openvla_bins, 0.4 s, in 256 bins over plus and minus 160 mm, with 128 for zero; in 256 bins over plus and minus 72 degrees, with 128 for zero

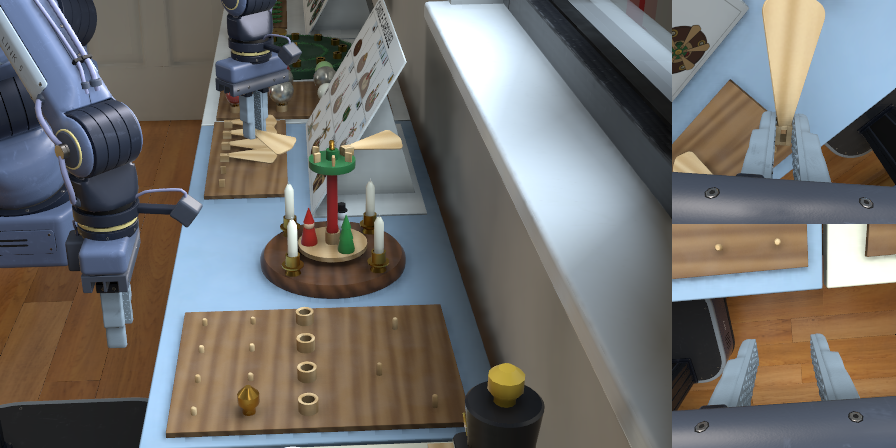R -242 113 1147, 0 90 44, 5 44 -90, 40. L -131 -153 1653, 0 89 45, -74 30 -60, 12. Base. Camera 743, -1 -90 -44

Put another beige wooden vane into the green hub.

128 128 128 128 128 128 94 160 124 52 128 185 156 21 128 128 128
